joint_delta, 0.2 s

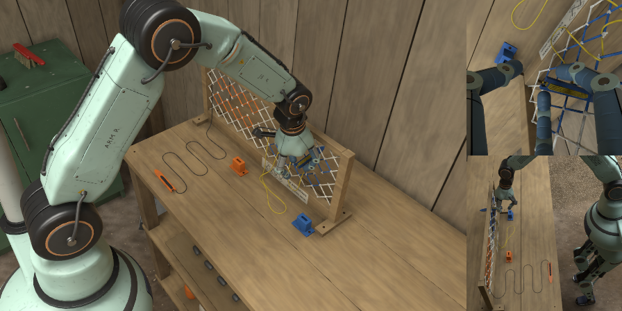R joints 6 28 102 6 32 -16, 544 -44 984, 22 2 -98, 97 10 22, 40, tips 0 -36 147, 21 12 147, -21 12 146. Torso joints 308. Base. Camera -51 -576 1742, 44 59 -68, 80 -60 -1

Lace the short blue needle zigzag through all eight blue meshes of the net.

R500500500500500501497t500500500i496498501m504498501 B500500500
